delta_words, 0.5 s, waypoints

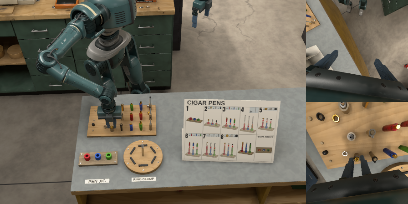R -223 1390 1123, 0 100 0, 100 0 3, 20. L 225 1065 1538, 0 100 0, 58 0 81, 110. Base. Camera 1441, -1 74 68, 100 1 0

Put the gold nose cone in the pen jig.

R right 0 tipright 1 close 20 L right 0 B500500501
